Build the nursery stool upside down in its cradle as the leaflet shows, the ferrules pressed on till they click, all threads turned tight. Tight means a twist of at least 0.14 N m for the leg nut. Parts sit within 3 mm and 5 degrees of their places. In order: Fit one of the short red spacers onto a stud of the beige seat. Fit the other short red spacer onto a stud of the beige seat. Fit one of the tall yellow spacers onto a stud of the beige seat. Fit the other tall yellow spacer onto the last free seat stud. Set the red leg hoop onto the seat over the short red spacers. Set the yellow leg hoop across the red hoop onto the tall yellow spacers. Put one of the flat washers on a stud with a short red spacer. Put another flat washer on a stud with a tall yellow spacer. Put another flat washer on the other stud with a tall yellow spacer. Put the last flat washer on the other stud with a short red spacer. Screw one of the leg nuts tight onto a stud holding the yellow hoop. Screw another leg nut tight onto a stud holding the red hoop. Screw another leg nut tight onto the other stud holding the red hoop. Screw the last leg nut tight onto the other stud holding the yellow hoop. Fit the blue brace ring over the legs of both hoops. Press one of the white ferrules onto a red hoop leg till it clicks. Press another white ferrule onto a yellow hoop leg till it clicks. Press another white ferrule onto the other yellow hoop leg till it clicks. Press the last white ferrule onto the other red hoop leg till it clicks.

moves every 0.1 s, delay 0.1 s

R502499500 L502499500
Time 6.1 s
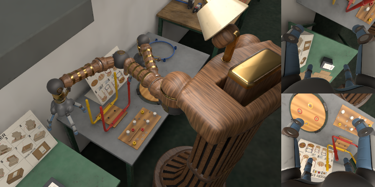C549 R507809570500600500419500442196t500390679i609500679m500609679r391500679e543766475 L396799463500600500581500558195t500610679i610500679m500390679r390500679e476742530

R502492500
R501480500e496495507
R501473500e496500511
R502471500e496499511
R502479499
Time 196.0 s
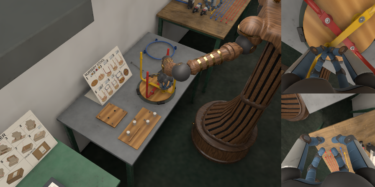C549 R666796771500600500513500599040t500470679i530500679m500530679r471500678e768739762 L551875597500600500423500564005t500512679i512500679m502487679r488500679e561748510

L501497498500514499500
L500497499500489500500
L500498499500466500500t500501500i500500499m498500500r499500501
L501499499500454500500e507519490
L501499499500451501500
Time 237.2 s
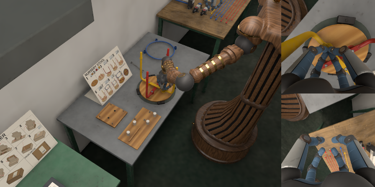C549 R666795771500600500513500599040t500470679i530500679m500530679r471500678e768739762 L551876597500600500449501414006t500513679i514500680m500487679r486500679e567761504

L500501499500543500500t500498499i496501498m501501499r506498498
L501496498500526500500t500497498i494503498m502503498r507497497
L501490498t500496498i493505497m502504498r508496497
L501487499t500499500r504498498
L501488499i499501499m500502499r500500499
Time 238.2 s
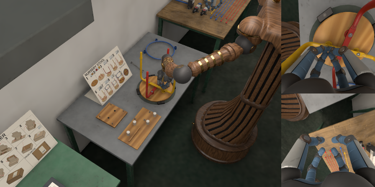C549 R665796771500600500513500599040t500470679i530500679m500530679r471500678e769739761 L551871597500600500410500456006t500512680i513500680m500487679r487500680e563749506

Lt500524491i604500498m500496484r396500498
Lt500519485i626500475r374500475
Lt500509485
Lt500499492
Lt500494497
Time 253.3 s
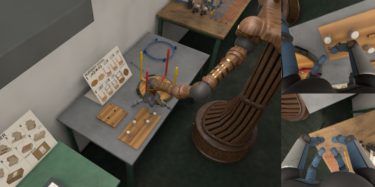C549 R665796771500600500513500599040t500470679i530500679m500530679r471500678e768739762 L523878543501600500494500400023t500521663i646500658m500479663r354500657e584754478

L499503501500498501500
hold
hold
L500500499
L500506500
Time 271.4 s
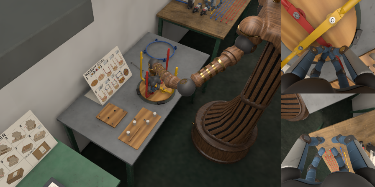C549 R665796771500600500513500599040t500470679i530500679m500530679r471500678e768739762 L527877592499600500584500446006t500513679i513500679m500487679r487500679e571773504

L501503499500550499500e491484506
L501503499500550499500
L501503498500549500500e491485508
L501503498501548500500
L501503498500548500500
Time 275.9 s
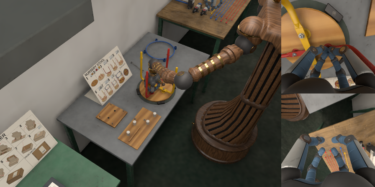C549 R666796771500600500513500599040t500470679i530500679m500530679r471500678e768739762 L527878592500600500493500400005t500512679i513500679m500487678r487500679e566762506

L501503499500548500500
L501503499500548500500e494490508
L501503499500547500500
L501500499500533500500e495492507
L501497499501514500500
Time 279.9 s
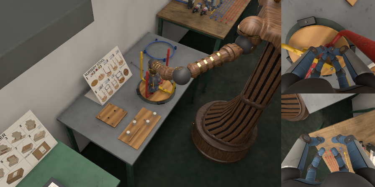C549 R665796771500600500513500599040t500470679i530500679m500530679r471500678e768739762 L527878592500600500420500440007t500512679i512499680m498486680r486500680e562754509

L501496499500504500500
L501497499500480500500t500501500i500502499m502502498r502501499
L501498499500462500500m503502498r501501499e503509498
L501499499500454500500m501501498
L500499499500453500500m500501499e504513498
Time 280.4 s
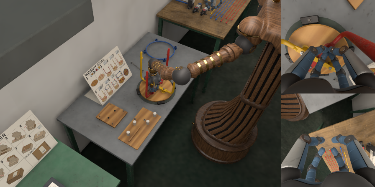C549 R665795771500600500513500599040t500470679i530500679m500530679r471500678e769739761 L527877592500600500444500417006t500513679i513500679m500487679r487500679e563755508

L501500500500453500500t500499500i499500500r501500500
L500500500500453500500m500501500e504512498
L500500499500454500500
L501500499500454500500m500501500
L501499500500453501500e506514497
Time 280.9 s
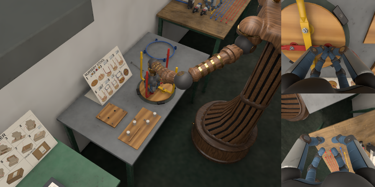C549 R665796771500600500513500599040t500470679i530500679m500530679r471500678e769739761 L527877592501600500530500405006t500513679i513500680m500487679r487500680e566762506

L501500499500452501500
L500499499500452500500e506516499
L501500499500452500500
L500500500500451500500e507518500
L501500500500451500500
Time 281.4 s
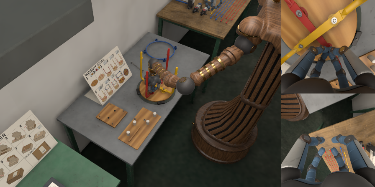C549 R665796771500600500513500599040t500470679i530500679m500530679r471500678e769739761 L527877592500600500595500468006t500513679i513500680m500487679r487500680e570770503

L501499499500451500500e508519501
L501501499500459501500
L500505500500479501500
L501506500
L501504499500500500500i499500499
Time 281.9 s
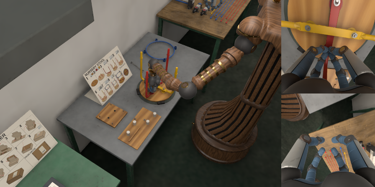C549 R665795771500600500513500599040t500470679i530500679m500530679r471500678e769739762 L527878592500600500594500533006t500513679i513500679m500487679r487500680e575780503

Lt500499499m500502499r503500498
Li498501498r504500497
Li497501498m500503498
L500503499500509500500t500498499i496501498m500504498r505500497
L501503499500528500500e492488504
L501503499500543500500
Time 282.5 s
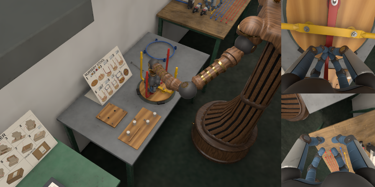C549 R665796771500600500513500599040t500470679i530500679m500530679r471500678e768739762 L527878592500600500599500515005t500512679i513500678m500488679r487500678e573777503

L501503499500549500500e489482505
L501503499500550500500
L501503499500551500500e490483506
L501503499500551499500
L500503499500549499500e490484508
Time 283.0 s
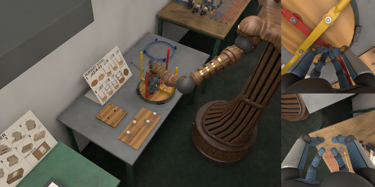C549 R665796771500600500513500599040t500470679i530500679m500530679r471500678e768739762 L527878592499600500577501436005t500512679i513500678m500488679r487500678e569769504

L501503499500548500500
L501503499500548500500
L501503498500548500500e492487508
L501503499500548500500
L500503499500548500500
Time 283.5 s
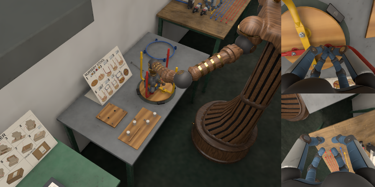C549 R665796771500600500513500599040t500470679i530500679m500530679r471500678e768739762 L527878592500600500496500400005t500512679i513500678m500488679r487500678e565760507

L500503498500548499500e493489509
L501503498500548500500
L501503499500548500500
L500501499500537500500e495493508
L500497498500518500500
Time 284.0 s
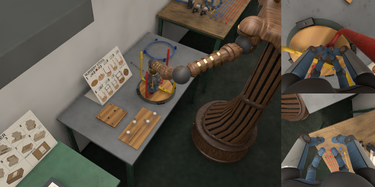C549 R665796771500600500513500599040t500470679i530500679m500530679r471500678e768739762 L527878592500600500420500439005t500512679i513500678m500488679r487500678e562754510

L501496499500494500500t500500501i500500501m501500500r500500501e504511496
L501497499500471500500i500500501e509523491
L501499499500458500500
L501500499500454500500t500499499
L500500499500453500500i499500499m500501500e506515497
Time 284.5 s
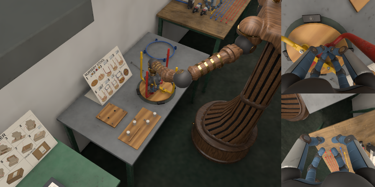C549 R665795771500600500513500599040t500470679i530500679m500530679r471500678e769739761 L527877592500600500450500414006t500513680i513500680m500487679r487500680e565759507

L501500500500453500500
L500499500500453501500
L501500499500453501500e506515498
L501500499500452500500
L501500500500452500500e507517499
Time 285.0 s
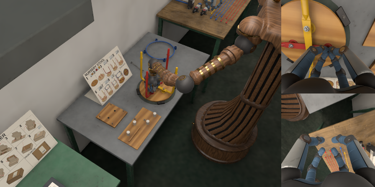C549 R665796771500600500513500599040t500470679i530500679m500530679r471500678e769739761 L527877592500600500538500407006t500513679i513500679m500487679r487500680e569768504

L500500500500451500500
L500499499500451500500e508519500
L501499499500451500500
L501500500500452500500e509520502
L501500499500452501500
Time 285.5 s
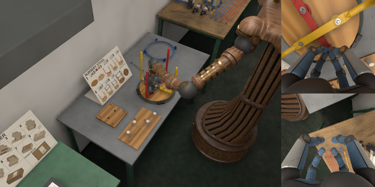C549 R665796771500600500513500599040t500470679i530500679m500530679r471500678e769739762 L527877592500600500597500477006t500513679i513500679m500487679r487500680e574778503

L500500499500452501500e510520503
L501503500500468500500
L501506499
L500505500500515500500
L501504499500538500500i498500500m500501499r502500499e489484502
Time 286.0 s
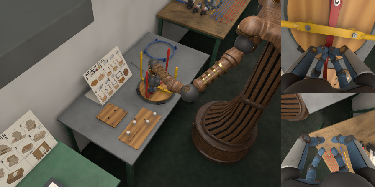C549 R666796771500600500513500599040t500470679i530500679m500530679r471500678e769739762 L527878592500600500595500530006t500513679i513500679m500487679r487500680e578786503

L501503499500548500500t500498499r503499498e486479502
L500503499500550500500i497500499m501502498r504499498
L500503499500550500500t500497499i496500498m502503498r504499497e489481503
L501503499500550500500t500496499r505498497
L501503499500551500500e489481505
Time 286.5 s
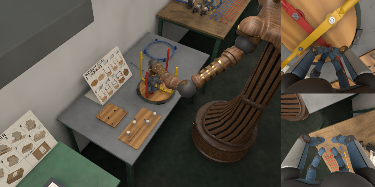C549 R665796771500600500513500599040t500470679i530500679m500530679r471500678e768739762 L527878592500600500583500444006t500513679i513500679m500487679r487500679e573776503

L500503499500550500500
L500503499500550499500
L500503499500550499500e490484508
L500503499501550500500
L501503499501550500500e492486507
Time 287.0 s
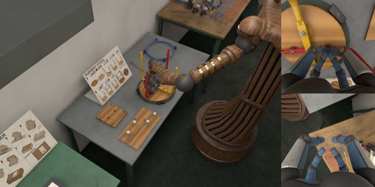C549 R665796771500600500513500599040t500470679i530500679m500530679r471500678e768739762 L527878592500600500503500400006t500512680i513499679m500487679r488499678e568766505

L501503499500549500500
L501503499500548500500
L501503499500547500500e493489508
L501502499500542500500
L501499499500524500500
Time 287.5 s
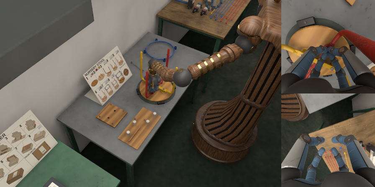C549 R665796771500600500513500599040t500470679i530500679m500530679r471500678e768739762 L527878592500600500423500436006t500512680i513499679m500487679r488499678e564758508

L501496499500502500500
L501497499500478500500t500501499i499501499m499501500r499501501e501502499
L501498500501460500500i500501500
L501499500501454500500e505514497
L501500499500453500500t500499500m500501500
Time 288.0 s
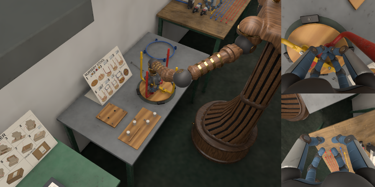C549 R665796771500600500513500599040t500470679i530500679m500530679r471500678e769739761 L527877592500600500445500416007t500513679i513500679m500487679r487500679e564758507

L501500499500453500500e505514498
L500500499500453500500
L500499500500453500500e505514499
L501500499500452500500r501500500
L501500499500452500500
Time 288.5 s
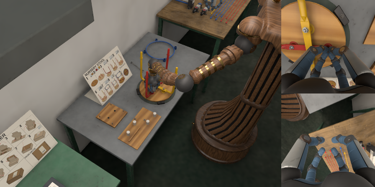C549 R665796771500600500513500599040t500470679i530500679m500530679r471500678e769739761 L527877592500600500533500406007t500513679i513500680m500487679r487500679e568766504

L501500499500452500500e507517500
L500499499500451500500
L501499500500451500500e508519501
L501500500500452500500
L501500500500452500500e508520502
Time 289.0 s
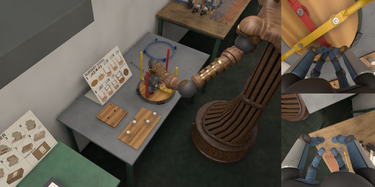C549 R665796771500600500513500599040t500470679i530500679m500530679r471500678e769739761 L527877592500600500596500471007t500513679i513500680m500487679r487500680e573776503

L501500499500451500500
L500501499500462501500
L500505499500483501500
L501506499499508500500e496497504
L501504499500531500500i499500499r501500499e489484503
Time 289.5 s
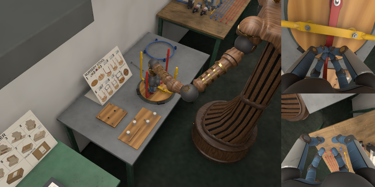C549 R665795771500600500513500599040t500470679i530500679m500530679r471500678e769739762 L527878592500600500595500531007t500513679i513500680m500487679r487500679e578786503

L500504499500545500500t500498499i498500498m500503499e488480502
L500503499500550500500i497501498m500504498r502500498e488481504
L501503499500551500500t500497498i496501498
L501503499500550500500i495502499m500505497e489482505
L501503499500550500500t500496498m501505497r503500499
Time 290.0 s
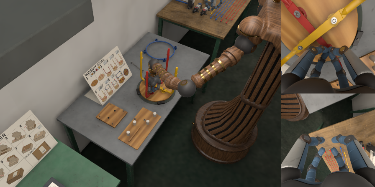C549 R665796771500600500513500599040t500470679i530500679m500530679r471500678e768739762 L527878592499600500586501449006t500513679i513499679m500487679r487500678e573776503

L501503499500550499500e489483507
L500503498500550499500
L500503498500535500500
L501503498500515500500
Lt500500501i500500499m501499501r501499500
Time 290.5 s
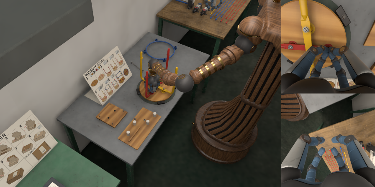C549 R665796771500600500513500599040t500470679i530500679m500530679r471500678e768739762 L527878592500600500525500403004t500512679i512500680m500488678r487500679e568767505

Lt500501501i500501498r502499500
Lm501499502r503499500
L500503499500515500500i498502498m501500501r504499499e495495506
L501503499500534500500t500499499i497501499m500501500r505500498
L501503499500545500500t500498498i495501499m500504498e492486507
L501503499500548500500
